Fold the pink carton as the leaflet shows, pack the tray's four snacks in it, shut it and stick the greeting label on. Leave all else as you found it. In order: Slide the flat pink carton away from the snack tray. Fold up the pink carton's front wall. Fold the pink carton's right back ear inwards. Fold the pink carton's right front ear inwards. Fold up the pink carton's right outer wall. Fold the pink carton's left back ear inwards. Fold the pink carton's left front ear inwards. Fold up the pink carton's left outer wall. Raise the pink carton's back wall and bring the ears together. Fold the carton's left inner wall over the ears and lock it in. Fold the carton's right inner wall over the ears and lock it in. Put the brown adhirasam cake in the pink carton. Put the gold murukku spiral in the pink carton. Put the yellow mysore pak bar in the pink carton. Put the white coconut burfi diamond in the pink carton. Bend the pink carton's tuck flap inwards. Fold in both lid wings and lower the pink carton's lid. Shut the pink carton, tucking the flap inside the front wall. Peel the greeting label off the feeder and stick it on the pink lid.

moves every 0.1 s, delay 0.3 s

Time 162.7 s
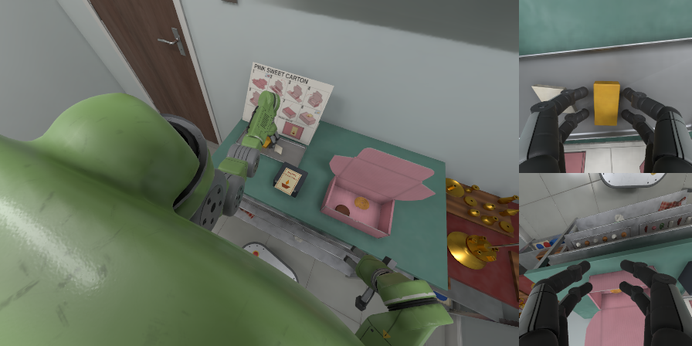C561 R579653255523593529423500563042t519471647i518530647m482529647r482471647e521622179 L508685401500600500417500555036t519526646i518473646m482473646r482527646e485620327

Lt500494498i500511497m500510497r500490497
Lt500492497i500513496m500513496r500487496
Lm500512496r500488496
hold
Lm500510497
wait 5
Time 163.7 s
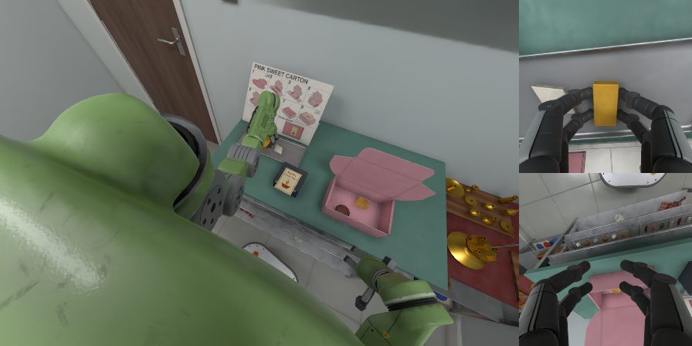C561 R579653255523593529423500563042t519471647i518530647m482529647r482471647e521622179 L508685401500600500417500555030t519523646i518477646m482477646r482523646e485620327

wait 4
L500495498
L500490498
L499484499
L499479500
L500471499
L501465497
L505460491
L511460482
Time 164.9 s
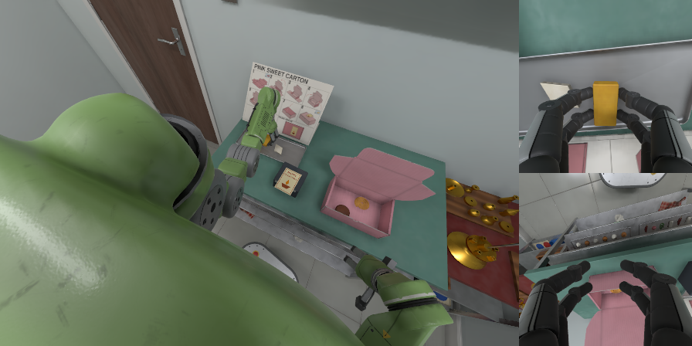C561 R579653255523593529423500563042t519471647i518530647m482529647r482471647e521622179 L508676401500600500417500555030t519523646i518477646m482477646r482523646e485619327

L519471468
L525484456499499501500
L528494450
L530497450499499500500
Re500501500 L529498451499498500500e504504469
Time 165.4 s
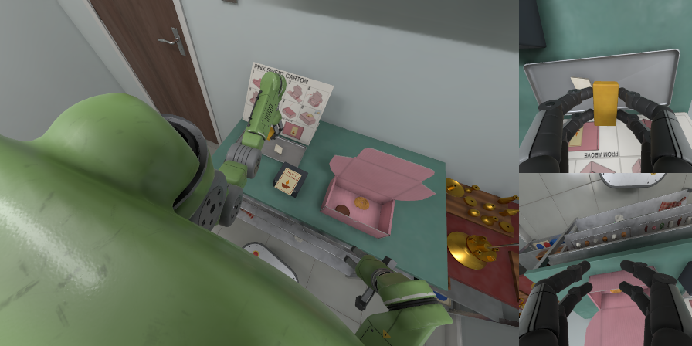C561 R579653255523593529423500563042t519471647i518530647m482529647r482471647e521622179 L514661392500600501417500555030t519523646i518477646m482477646r482523646e487618319

L529498451
L529498450499499500500
L528499450499499500500
L528498450499498500500
L529498450
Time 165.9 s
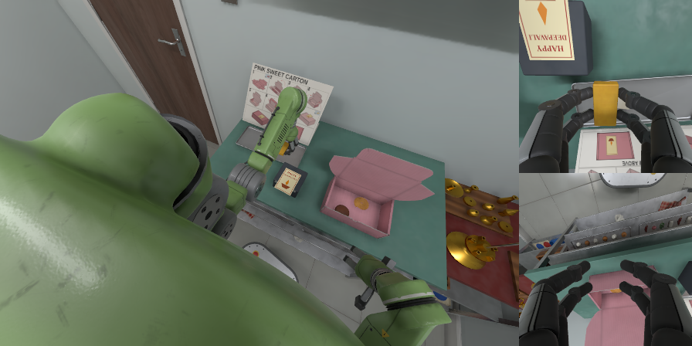C561 R579654255523593529423500563042t519471647i518530647m482529647r482471647e521623179 L530660364500600501415499553030t519523646i518477646m482477646r482523646e489622304

L530498451499498500500
L531499452
L534498454
L538498458499499500500
L542497463499498499500
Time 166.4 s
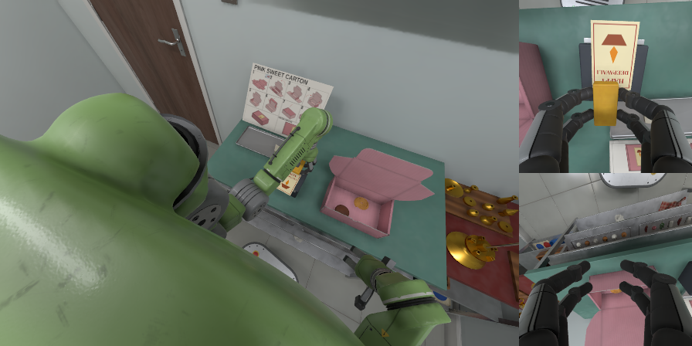C561 R579654255523593529423500563042t519471647i518530647m482529647r482471647e521623179 L544659342500600501414499550030t519523646i518477646m482477646r482523646e491624293

L545498466499498499500
L547498468
L548498470499499500500
L548497471499498499500
L548497471500498499500
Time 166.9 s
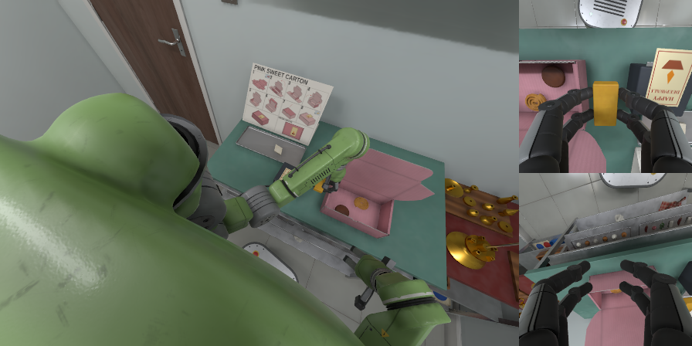C561 R579654255523593529423500563042t519471647i518530647m482529647r482471647e521623179 L565658322499600501412499548030t519523646i518477646m482477646r482523646e503623290

L547497471
L547497471500499499500
L547500471
L544507473
L532524480
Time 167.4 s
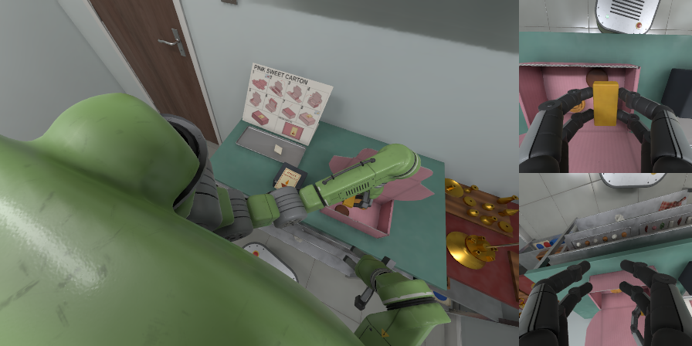C561 R579654255523593529423500563042t519471647i518530647m482529647r482471647e521623179 L590658307498600500411498546030t519523646i518477646m482477646r482523646e523619288

L519538488
L507541495
L501535499
L498533501
L499531501500500498500
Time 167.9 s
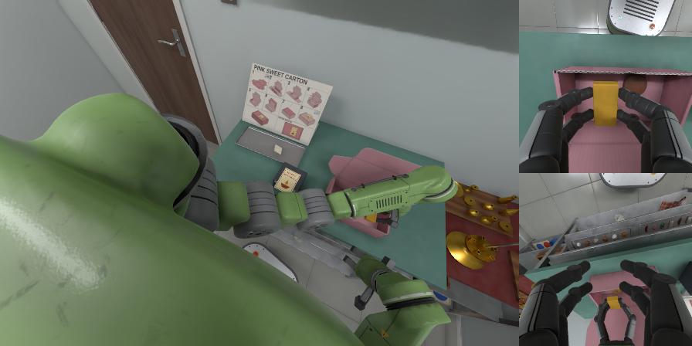C561 R579654255523593529423499563042t519471647i518530647m482529647r482471647e521623179 L607669297498600500411498545030t519523646i518477646m482477646r482523646e533615284

L499523501
L499514500
L498508500
L499505500t500495499i500508498m500508498r500492498
Lt500498499i500503499m500503499r500497499
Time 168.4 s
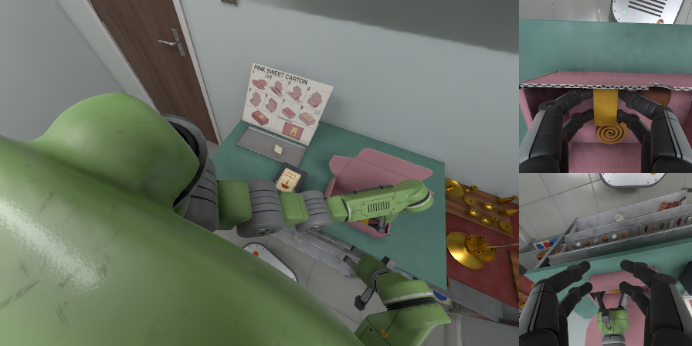C561 R579654255523593529423499563042t519471647i518530647m482529647r482471647e521623179 L607684297499600500411499545030t519523646i518477646m482477646r482523646e532617284

Lt500501500i500499500m500499500r500501500
Lt500501500i500499500m500499500r500501500
Lt500502500i500498500m500498500r500502500
Lt500502500i500498500m500498500r500502500
Lt500506500i500494500m500494500r500506500
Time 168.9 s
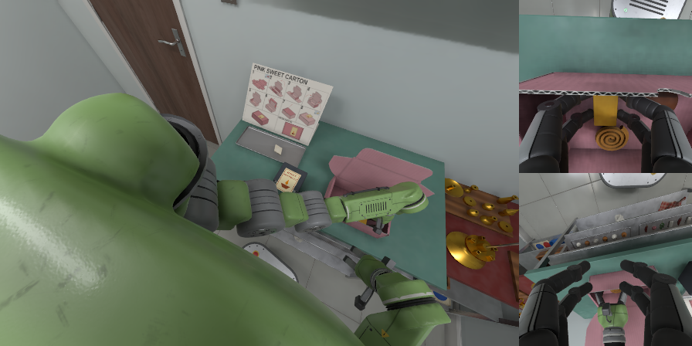C561 R579654255523593529423499563042t519471647i518530647m482529647r482471647e521623179 L607686297500600500411500545034t519525646i518475646m482475646r482525646e532618284

Lm500494500
hold
Lt500502500
Li500499500r500501500
hold
hold
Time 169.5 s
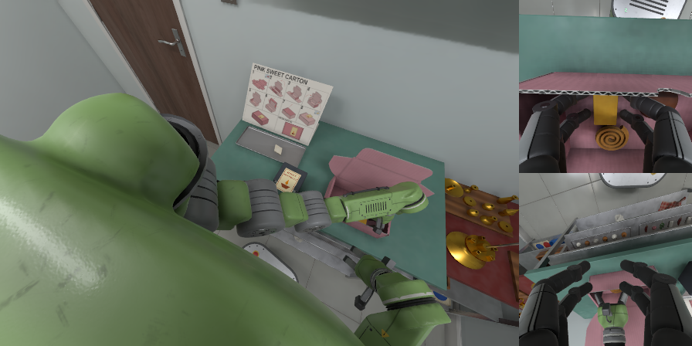C561 R579654255523593529423499563042t519471647i518530647m482529647r482471647e521623179 L607685297500600500411500545046t519531646i518469646m482469646r482531646e532618284

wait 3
L498500501
hold
L498499501
hold
hold
L499488499
L499477499
L499471500
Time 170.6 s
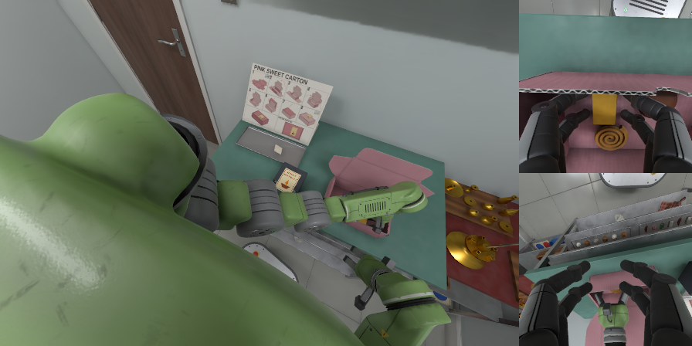C561 R579654255523593529423499563042t519471647i518530647m482529647r482471647e521623179 L607686298500600500411500545047t519532646i518468646m482468646r482532646e531618284

L498470500t500498500i500502500m500502500r500498500
L497460501500496500500i500504500m500504500r500495500
L494452503500493500500i500501500m500501500r500498500
L480457511500492501500t500498500i500504500m500503500r500496500
L465469520500491501500t500500501i500499500m500499500r500501500
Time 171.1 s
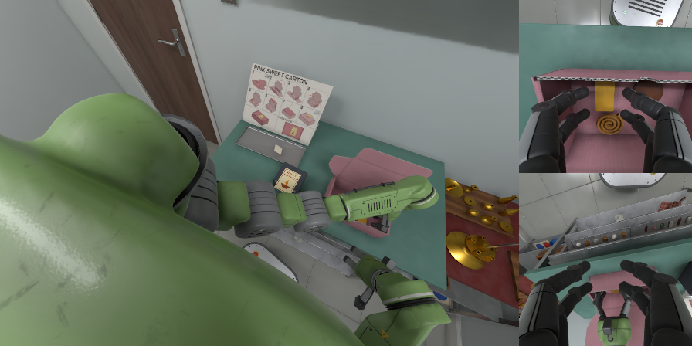C561 R579654255523593529423499563042t519471647i518530647m482529647r482471647e521623179 L607673297500600500411500545046t519531646i518469646m482469646r482531646e531617284

L455485526500491501500
L451495529500491501500
L449501530499491502500
L449502530500491502500r500501500
L449502529500491502500
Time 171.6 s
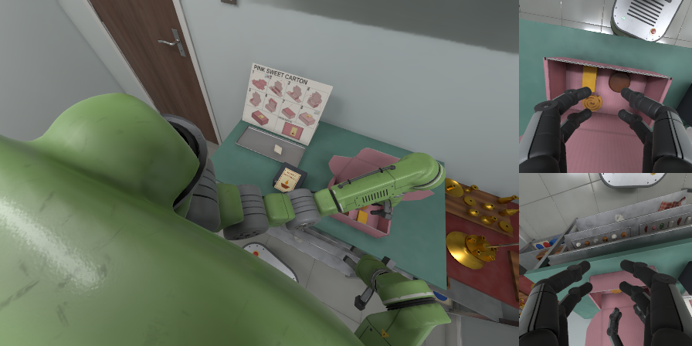C561 R579654255523593529423499563042t519471647i518530647m482529647r482471647e521623179 L593657306501600500405501531043t519530647i518471646m482470646r482529646e520622288

L448503530500491501500
L449503531500491501500
L450503532500491501500
L454502536500491502500
L458503540500491502500
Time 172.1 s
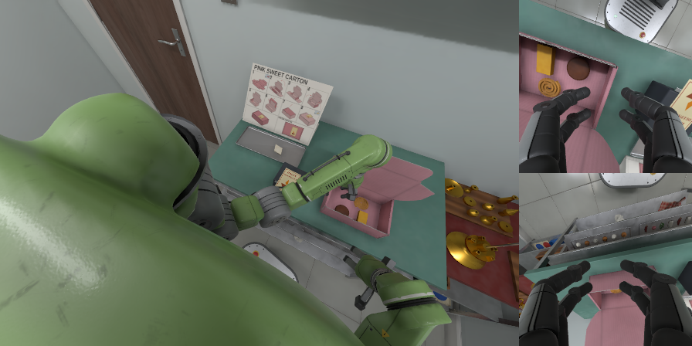C561 R579654255523593529423499563042t519471647i518530647m482529647r482471647e521623179 L567658321501600500401501516044t519530647i518470646m482470646r482530646e501624290

L464503545501491501500
L468503549501491501500
L472502551500492501500
L474503551500492501500
L475502552501491501500
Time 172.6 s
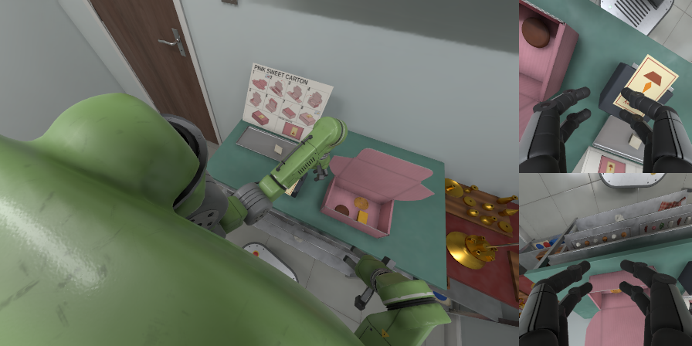C561 R579654255523593529423499563042t519471647i518530647m482529647r482471647e521623179 L546659341501600500400501500044t519530647i518470646m482470646r482530646e492624295

L476502552501491500500
L476502552501491500500
L475503552501491500500
L476507551501491500500
L478515547502491500500
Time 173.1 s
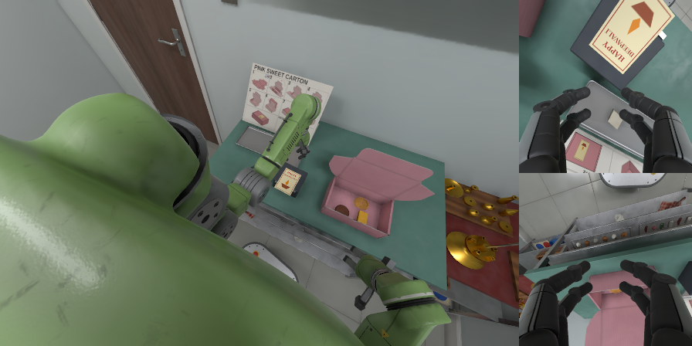C561 R579654255523593529423500563042t519471647i518530647m482529647r482471647e521623179 L532661371500600499401500483044t519530647i518470646m482470646r482530646e492623310

L485531532502491500500
L492542516502492500500
L497532504501495500500
Le497489495
Le498486495
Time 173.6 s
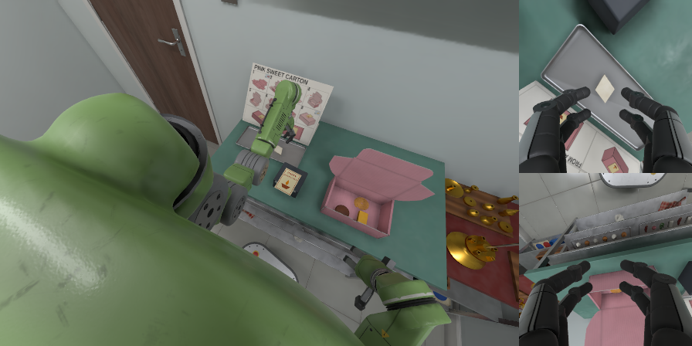C561 R579654255523593529423500563042t519471647i518530647m482529647r482471647e521623179 L523671390500600499405499469044t519530647i518470646m482470646r482530646e491623322

hold
L500500499
Le498485497
hold
hold
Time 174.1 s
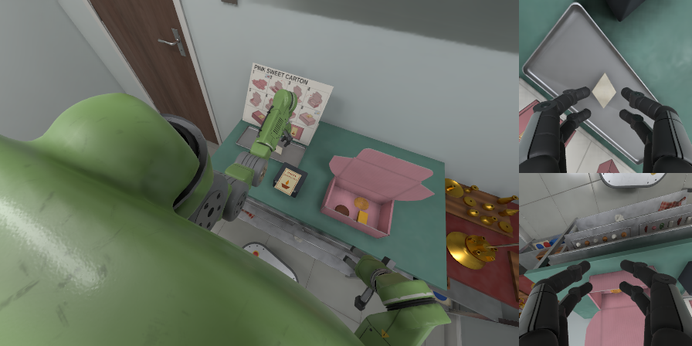C561 R579654255523593529423500563042t519471647i518530647m482529647r482471647e521623179 L523676391500600499406499466044t519530647i518470646m482470646r482530646e491625322

L501508497501501500500
L503516495500503500500
L502519495
L501516498
L500514499
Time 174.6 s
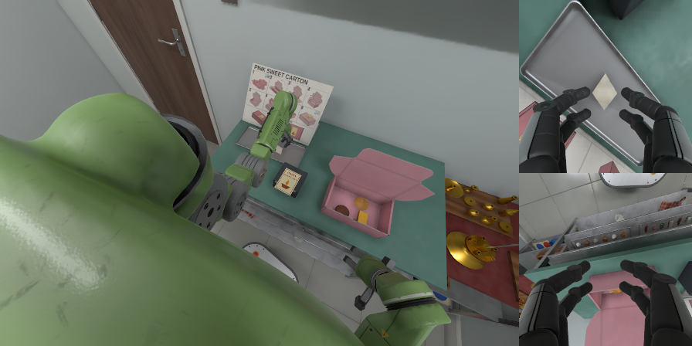C561 R579654255523593529423500563042t519471647i518530647m482529647r482471647e521623179 L524681390499600499405499469044t519530647i518470646m482470646r482530646e491626321

L500510500
hold
L499501499
hold
Lt500496499i500502500m500502500r500498500
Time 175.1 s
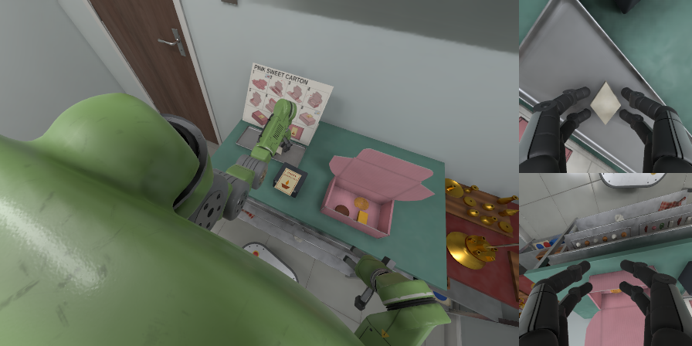C561 R579654255523593529423500563042t519471647i518530647m482529647r482471647e521623179 L524686390500600499405499469044t519530647i518470646m482470646r482530646e491627321

Lt500491499i500508500m500508500r500492500
Lt500487499i500511500m500511500r500488500
Lt500488500i500511500m500511500r500488500
Lt500490500i500511500m500511500r500488500
Lt500501500i500501500m500501500r500499500
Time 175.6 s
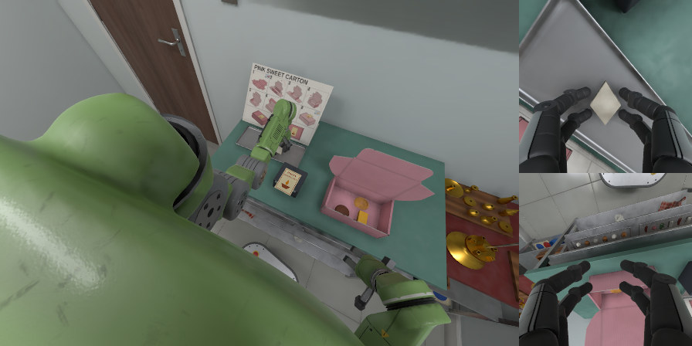C561 R579654255523593529423500563042t519471647i518530647m482529647r482471647e521623179 L524686390500600500405500469031t519522646i518475646m482476646r482525646e491627321

Lt500498498i500504498m500507498r500495498
L500501499500500500500t500495497i500509496m500512496r500490496
Lt500492497i500511496m500513495r500487495
hold
hold
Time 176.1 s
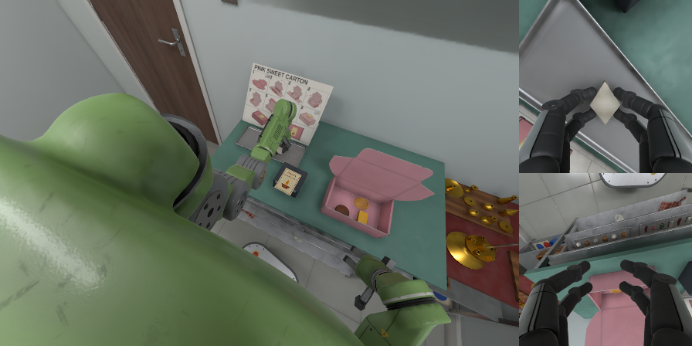C561 R579654255523593529423500563042t519471647i518530647m482529647r482471647e521623179 L524686390500600500405500469021t519518646i518481646m482479646r482520647e491627321

hold
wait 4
L499496499
L499491499
L500484500
L500479499
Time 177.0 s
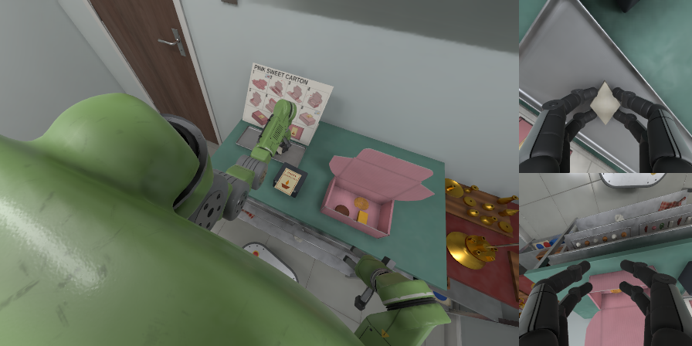C561 R579654255523593529423500563042t519471647i518530647m482529647r482471647e521623179 L524686390500600500405499469019t519517646i518481646m482480646r482519646e491627320

L500472499
L500466497
L503459492
L507458484500501500500
L513469470500505500500
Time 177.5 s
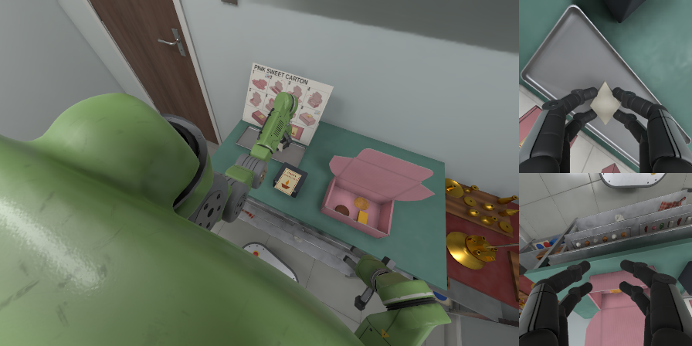C561 R579654255523593529423500563042t519471647i518530647m482529647r482471647e521623179 L524674389500600500405500469019t519517646i518481646m482480646r482519646e491625321

L519483457500509501500
L522493449500512501500
L523495448501513501500
L523497448501514501500
L522498449501514500500
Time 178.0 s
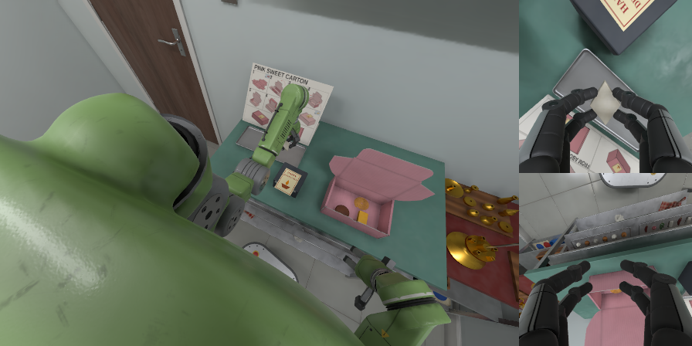C561 R579654255523593529423500563042t519471647i518530647m482529647r482471647e521623179 L531661373500600502402500479019t519517646i518481646m482480646r482519646e492624311

L522498449500513500500
L523498449500513500500
L526498450500514500500
L529498453501514500500
L535497459501513500500
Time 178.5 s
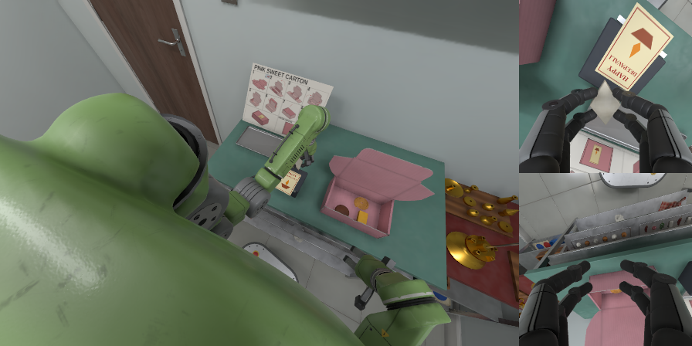C561 R579654255523593529423500563042t519471647i518530647m482529647r482471647e521623179 L543659348500600505400500503019t519517646i518481646m482480646r482519646e492627296

L541497465501513500500
L546497473500514500500
L549497478500514499500
L551496482501513498500
L551498484501512498500
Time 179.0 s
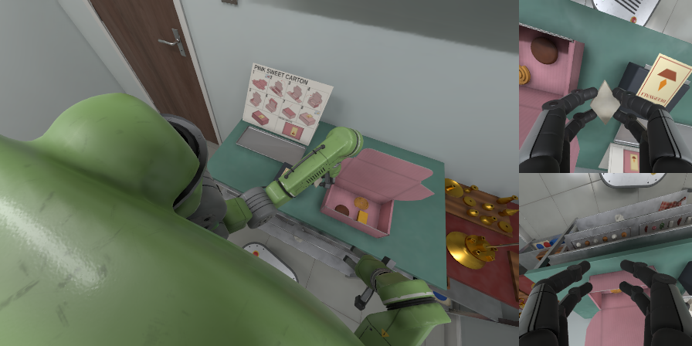C561 R579654255523593529423500563042t519471647i518530647m482529647r482471647e521623179 L565658327501600507404499529019t519517646i518481646m482480646r482519646e500626290

L551503487501510499500
L548510491501507499500
L536524501
L523537509500501498500
L510539510
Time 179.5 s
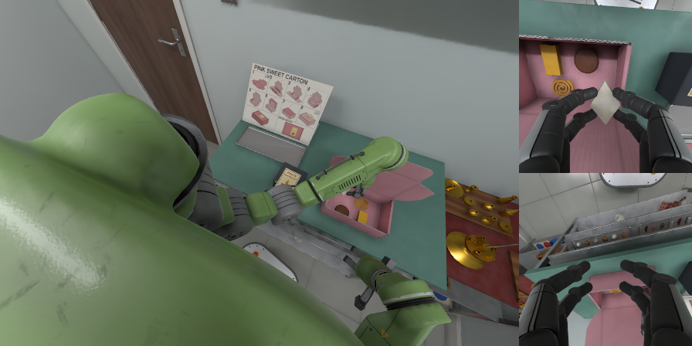C561 R579654255523593529423500563042t519471647i518530647m482529647r482471647e521623179 L588660321502600508411498545019t519517646i518481646m482480646r482519646e519622291

L502534505
L498532502
L497531500
L498523500
L499514500
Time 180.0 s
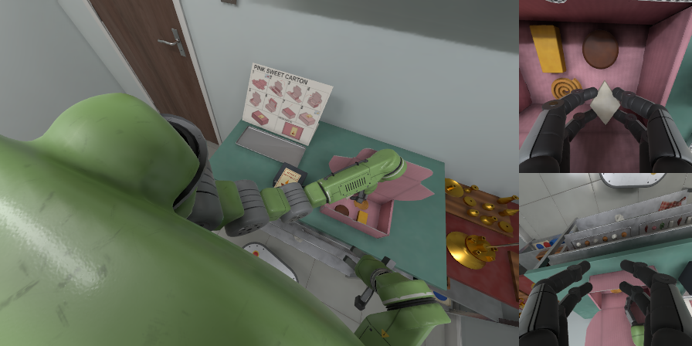C561 R579654255523593529423500563042t519471647i518530647m482529647r482471647e521623179 L595680323503600508411499546019t519517646i518481646m482480646r482519646e521624292

L499508501
L499505501t499495498i500507498m500509497r500491497
Lt500498499i500502499m500503499r500497499e498489499
Lt500501500i500499500m500499500r500501500e498488499
Lt500501500i500499500m500499500r500501500e498489499
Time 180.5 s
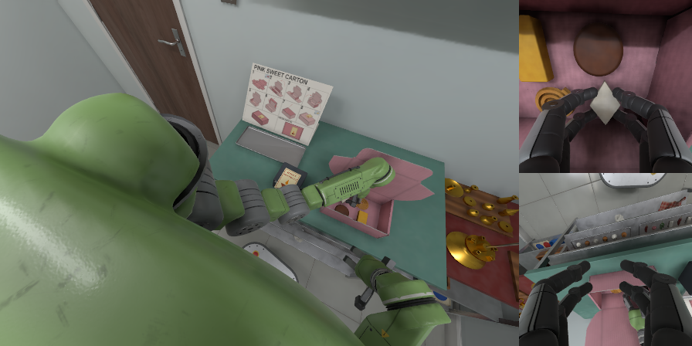C561 R579654255523593529423499563042t519471647i518530647m482529647r482471647e521623179 L595686324503600508411499546019t519517646i518481646m482480646r482520646e520626292

Lt500502500i500498500m500498500r500502500e498489499
Lt500503500i500498500m500498500r500502500e498488499
Lt500508500i500494500m500494500r500506500e498488499
Lt500508500i500491500m500493500r500506500
Li500490501m500496500
Li500491501r500502500
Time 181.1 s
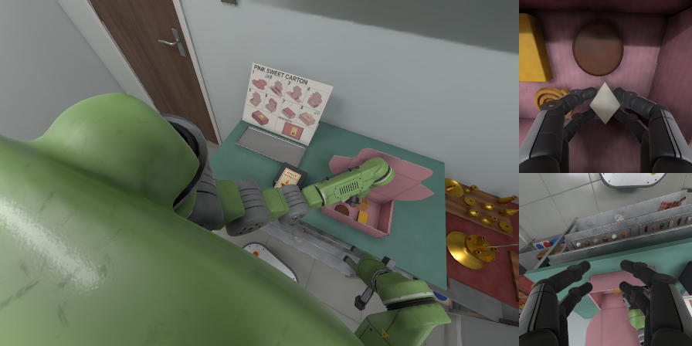C561 R579654255523593529423499563042t519471647i518530647m482529647r482471647e521623179 L595686324503600508411500545027t519521646i518478646m482476646r482523646e520626292

Li500495501
Lt499501501
Li500498501
hold
Li500499501
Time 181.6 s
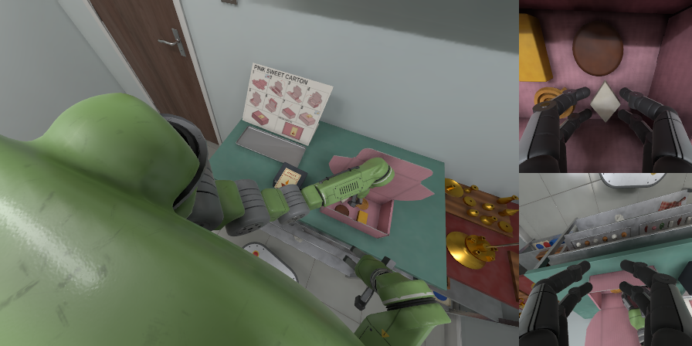C561 R579654255523593529423499563042t519471647i518530647m482529647r482471647e521623179 L595686324504600508411500546042t518528647i518470647m482472646r482528646e520626292

hold
Li500499501
L499498499
L498489499i500500501
L499478500
L499471500i500503499
L499470499
L497472495
L495472492
L494472490
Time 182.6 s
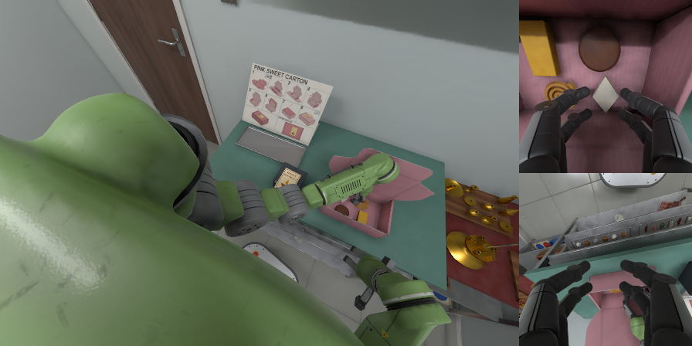C561 R579654255523593529423499563042t519471647i518530647m482529647r482471647e521623179 L595677323504600508411500546042t518528647i518470647m482472646r482528646e520625292

L494473490
L496483493
hold
hold
hold
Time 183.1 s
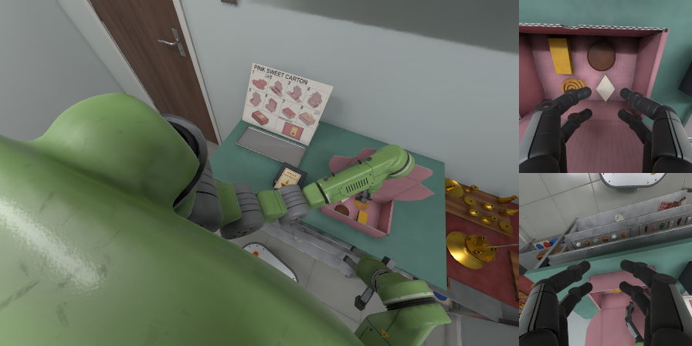C561 R579654255523593529423499563042t519471647i518530647m482529647r482471647e521623179 L593663319504600508411500545040t518528647i518472646m482472646r482528646e520623291

hold
B500494503
B499484509
B498472516
B497461521
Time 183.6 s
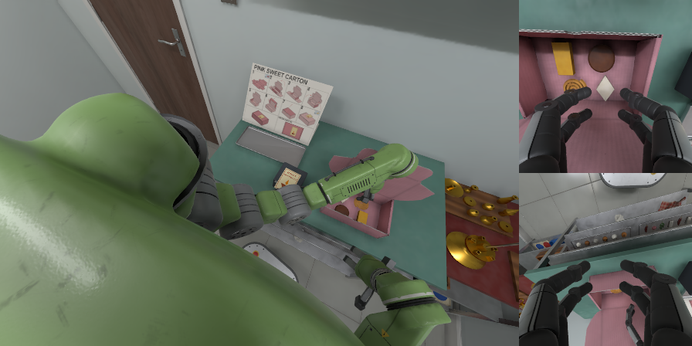C561 R579654255523593529423500563042t519471647i518530647m482529647r482471647e521623179 L593663319504600508411500545040t518528647i518472646m482472646r482528646e521623290

B497452525
B497445529
B497442531
B497441532
B498444531
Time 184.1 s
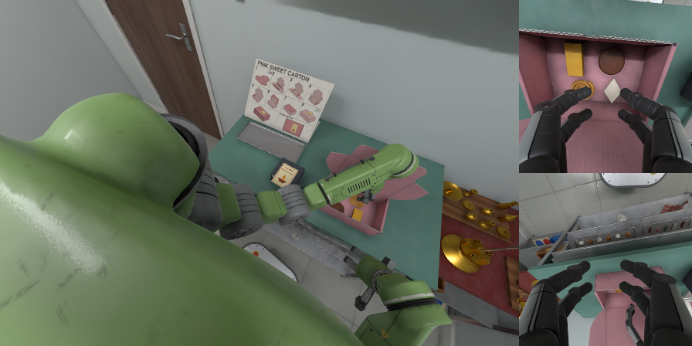C561 R579654255523593529423500563042t519471647i518530647m482529647r482471647e521623179 L593663319504600508411500546040t518528647i518472646m482472646r482528646e521623291

B498449528
B498456524
B498465519
B499475513
B499488507
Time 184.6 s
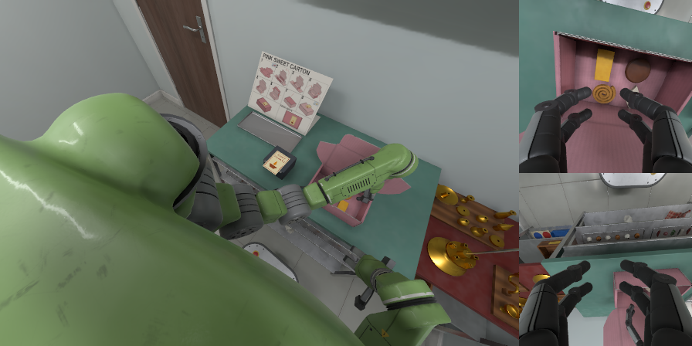C560 R579654255523593529423499563042t519471647i518530647m482529647r482471647e522623179 L592663320503600508411499545040t518528647i518472646m482472646r482528646e521623291

hold
hold
hold
hold
hold
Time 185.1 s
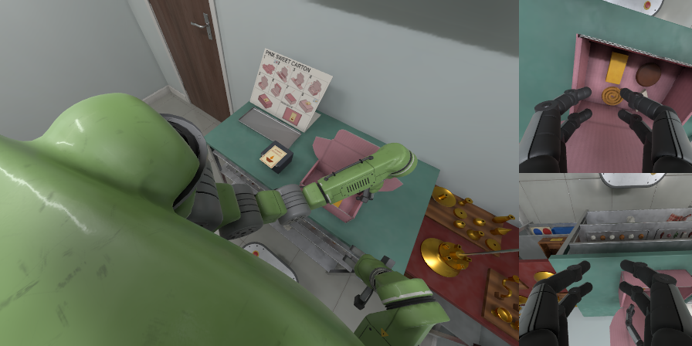C560 R578654256523593529423499563042t519471647i518530647m482529647r482471647e521623180 L592663320503600508411499545040t518528647i518472646m482472646r482528646e519623292

hold
hold
hold
hold
R499490520498491497500t500504500i500495500m500496500r500504500e524511515 L483489510500505500500t500496499i500504500m500503500r500497500e500501500
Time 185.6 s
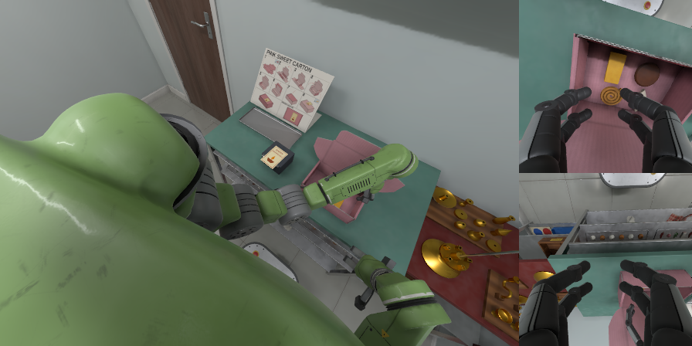C561 R579654255523593529423499563042t519471647i518530647m482529647r482471647e520623179 L593663319503600508411499546040t518528647i518472646m482472646r482528646e520623291

R501481540495483494500t500505499i500493499m500493499r500507499 L469480519500511501500t500497499
R501476552494478493500t500502500i500497500m500498500r500502500 L465478523500519502500t500493498i500509498m500508498r500491498
R500476552494476493500t500504499i500494499m500494499r500505499 L468480522500525504500t500498500i500502500m500502500r500498500
R500475550494475492500t500500501i500501500m500501500r500499500 L470480521500529505500t500498500i500504499m500504499r500496499
R500475549494475492500 L470480521500530504500t500501501i500498501m500499501r500502501
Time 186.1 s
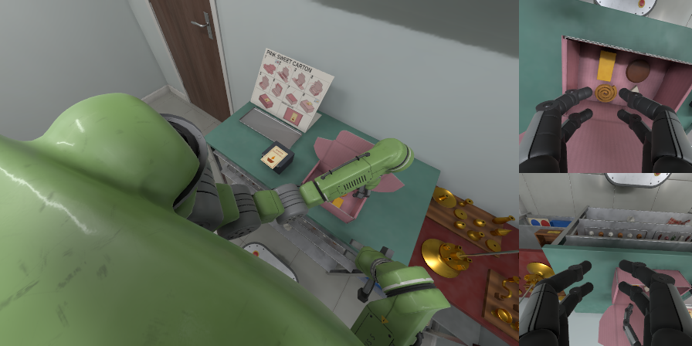C561 R580648268524593529412508547034t519475646i518525647m482524646r482476646e534626190 L583657325504600508419499558033t518525646i518476646m482475646r482524646e515623293

R501475549495475492500t500499500i500502500 L471480523500530504500m500499501
R502475549495475492500 L473480525499529504500
R502474549495475492500e515487552 L475480526499529503500
R502471548495475492500 L476480528499529503500
R503469546495475491500 L478480529499529502500
